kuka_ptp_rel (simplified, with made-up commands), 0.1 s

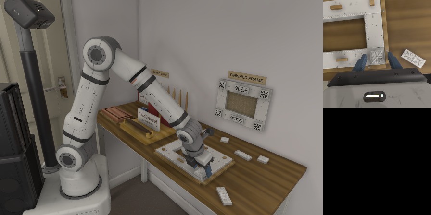R joints 25 16 121 37 32 -79, 531 -141 42, 38 17 -91, 41 -91 0, 61. Torso joints 364. Base. Camera 184 -736 564, 26 89 -36, 96 -28 2

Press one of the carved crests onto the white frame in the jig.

PTP_REL {A1 0.34, A2 -0.28, A3 -1.09, A4 -1.92, A5 0.89, A6 3.50}
GRIP(93.8)
